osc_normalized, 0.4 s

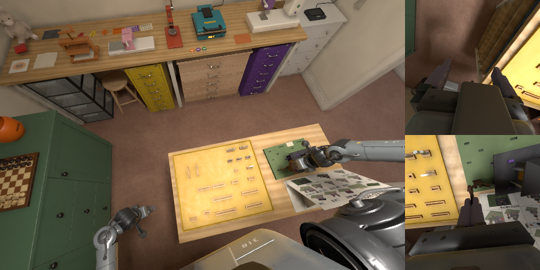R 142 -544 224, 0 0 -100, -15 -99 0, 5. L 241 300 158, 0 0 -100, 7 -100 0, 93. Base. Head -23 69. Camera 212 -22 1051, 33 -14 -93, -39 -92 0

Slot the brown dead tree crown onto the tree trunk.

[0.009, -0.096, -0.139, 0.003, 0.001, 0.013, 0.99, 0.000, 0.000, 0.000, 0.000, 0.000, 0.000, -0.99, 0.000, 0.000, 0.000, 0.000, 0.000]
